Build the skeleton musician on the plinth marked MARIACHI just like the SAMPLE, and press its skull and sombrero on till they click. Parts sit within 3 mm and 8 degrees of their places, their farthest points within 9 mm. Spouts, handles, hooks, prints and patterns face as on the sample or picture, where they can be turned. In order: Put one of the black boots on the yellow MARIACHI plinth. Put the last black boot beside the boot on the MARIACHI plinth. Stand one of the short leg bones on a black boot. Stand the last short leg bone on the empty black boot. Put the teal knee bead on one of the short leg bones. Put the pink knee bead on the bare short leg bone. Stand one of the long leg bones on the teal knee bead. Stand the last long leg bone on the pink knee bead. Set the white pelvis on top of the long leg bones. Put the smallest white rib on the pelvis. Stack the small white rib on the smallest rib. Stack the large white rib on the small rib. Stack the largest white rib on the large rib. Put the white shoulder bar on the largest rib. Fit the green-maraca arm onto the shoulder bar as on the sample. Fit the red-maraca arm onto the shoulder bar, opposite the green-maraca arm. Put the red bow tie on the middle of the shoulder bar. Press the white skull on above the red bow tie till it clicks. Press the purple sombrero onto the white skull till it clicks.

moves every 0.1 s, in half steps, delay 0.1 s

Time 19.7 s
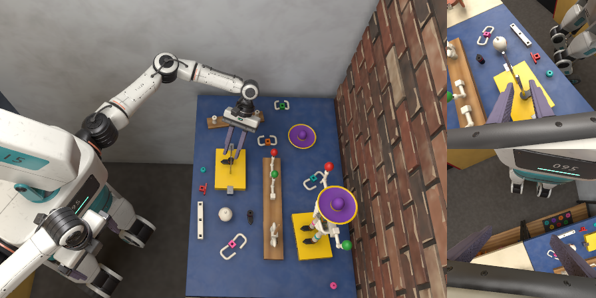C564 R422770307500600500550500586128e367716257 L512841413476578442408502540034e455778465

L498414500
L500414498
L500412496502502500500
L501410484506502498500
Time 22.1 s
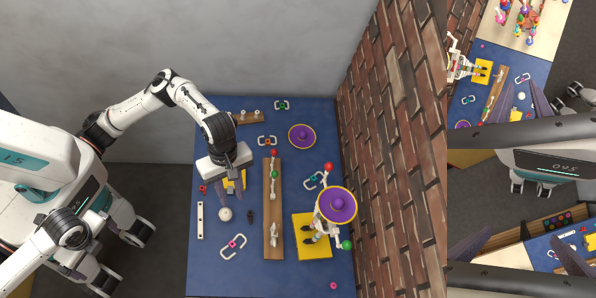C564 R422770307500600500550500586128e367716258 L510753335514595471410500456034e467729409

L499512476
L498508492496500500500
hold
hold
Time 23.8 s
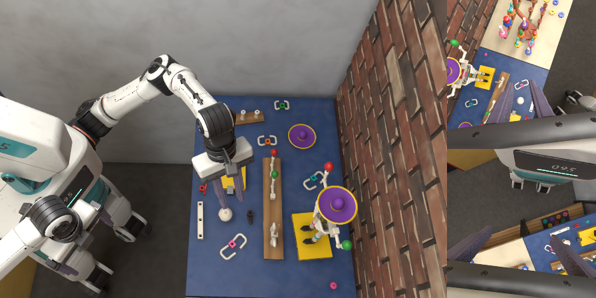C564 R423751307500600500550500586128e367698258 L509737331515594468410499456034e468711409

L502500500
R500498500
hold
B500500501
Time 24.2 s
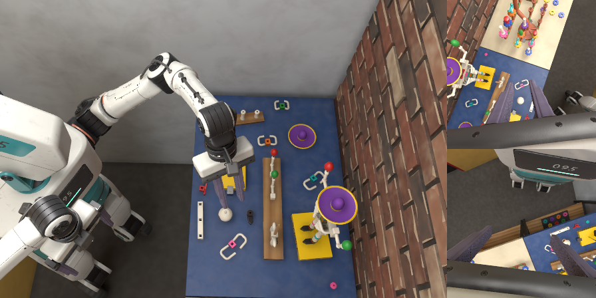C564 R423751307500600500550500586128e367698258 L510736331515594468410499456034e468711410

B502500509
B504500522
L502502502 B507500537
R502500502 L502502504 B510500550
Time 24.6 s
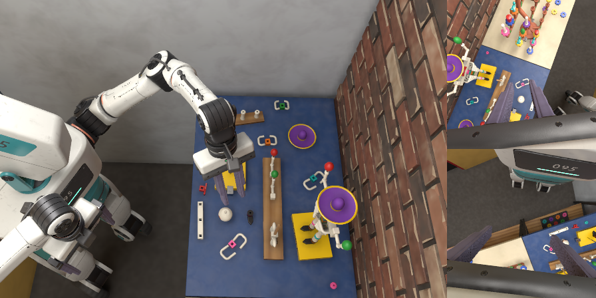C564 R425751308500600500548500588128e371698257 L511736335516594469412500453034e467711412

B512501560
R502500502 L500500502 B513501567
B513501571
B513501572
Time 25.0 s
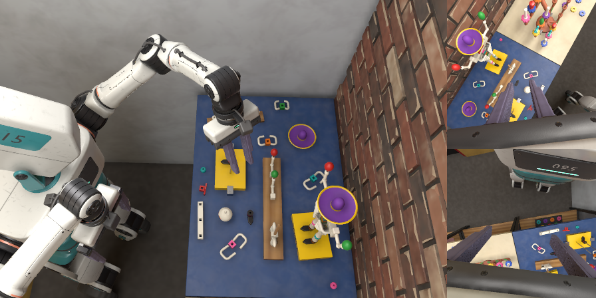C564 R437751317500600500532500595128e393698258 L517737359521594472421499438034e460711427

B513501569
B512501563
B510500555
B508500544
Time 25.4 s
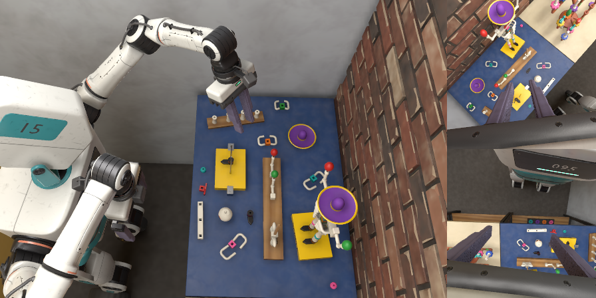C564 R451751332500600500509500600128e423698265 L519737391527594477438499422034e446711446

L500498498502500500500 B506500530
B503500515
R500500496 L500500496 B503500508
B509500516
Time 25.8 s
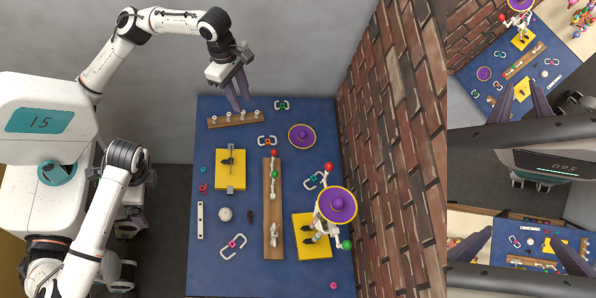C564 R454751338500600500501500600128e431698268 L518736402529594480444500417034e443711449

L500500500 B519501532
B527502548
R506502506 L506504508 B533502559
B537502566
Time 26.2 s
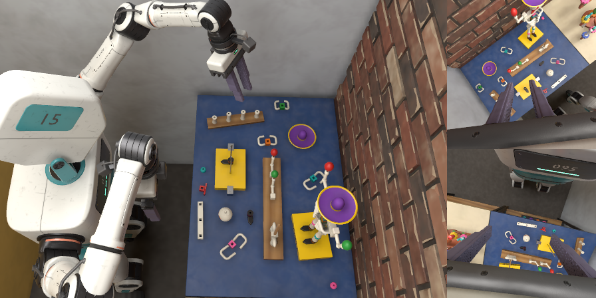C564 R464751346500600500490500600128e452698276 L520736417531594484453500412034e440711458

B538502568
B536502565
B532502558
B526501547
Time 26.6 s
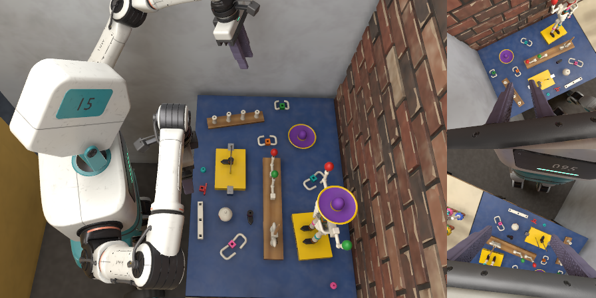C564 R481751365500600500470500596128e482698293 L521737446533594490472500404034e435711469

B518501532
L498498496 B508500515
R498498496 L500498494
hold
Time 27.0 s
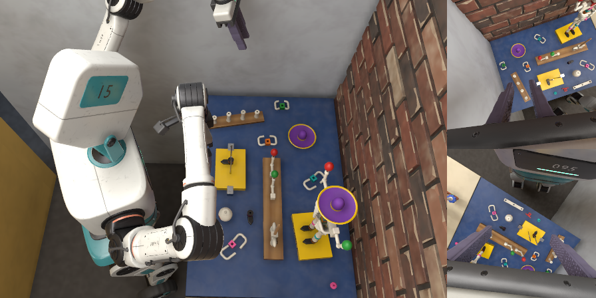C564 R486751373500600500463500593128e491698299 L520737458534594493480499402034e433711472

hold
hold
R508490502
R520482497498500502500
